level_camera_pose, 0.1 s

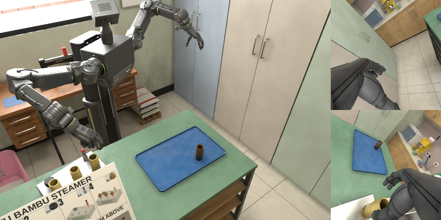R -315 724 687, 0 100 -1, 99 0 -11, 55, tips 12 5 104, 20 73 105, 5 73 105, -8 34 54, -18 32 49. L 171 634 1458, 0 100 0, -89 0 45, 81, tips 13 10 103, 18 -89 104, 3 -90 105, -11 -90 102, -24 -88 86. Base. Camera 929, -1 62 79, 100 2 0
R421681422500600499599500489055t500500500i500500500m500500500r500500500l500500500 L543658615500600500411500545081t500500500i500500500m500500500r500500500l500500500 B500500500

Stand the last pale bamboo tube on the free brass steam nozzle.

R420675435501600500599499489055i500501500m499500500
